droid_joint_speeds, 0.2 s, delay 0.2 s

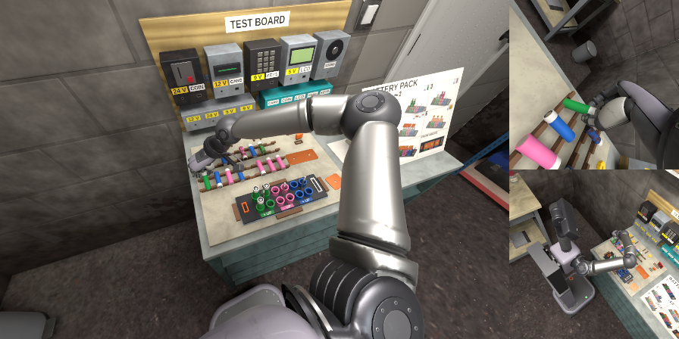R joints 120 40 50 103 -50 -32 -52, 504 -36 909, 21 -3 -98, 10 100 0, 6, tips 11 26 104, 13 52 105, 6 37 57, -9 35 50. Torso joints 720. Base. Head -25 52. Camera 119 -33 1386, 56 -26 -79, -42 -91 0

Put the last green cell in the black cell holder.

[0.22, 0.03, 0.05, 0.04, 0.11, -0.19, 0.07, 1.00, 0.000, 0.000, 0.000, 0.000, 0.000, 0.000, 0.000, 0.000, 0.000, 0.000, 0.000, 0.000, 0.000, 0.000, 0.000, 0.00, 0.00, 0.00]
